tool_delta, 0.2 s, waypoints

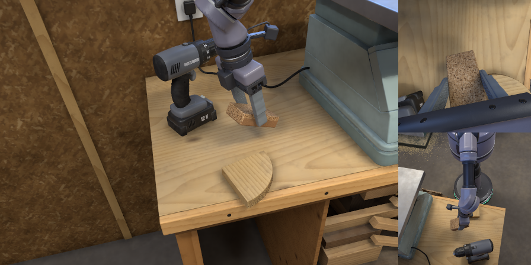R 74 417 606, 20 97 11, 47 0 -88, 61. Camera 508, -7 60 79, 99 11 0

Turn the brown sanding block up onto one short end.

R473500490499480502490
